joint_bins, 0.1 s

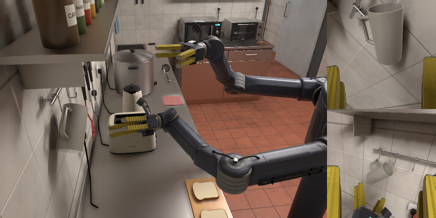R joints 87 -8 -41 75 -151 56 3, 713 263 647, 58 81 3, 81 -58 0, 110. L joints 86 38 -83 79 23 -114 -96, 828 472 434, 59 78 18, 69 -37 -63, 110. Camera 409 1119 945, 30 -82 -50, -94 -34 0

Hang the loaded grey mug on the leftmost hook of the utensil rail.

128 128 128 128 128 128 128 255 128 128 129 129 128 126 128 255
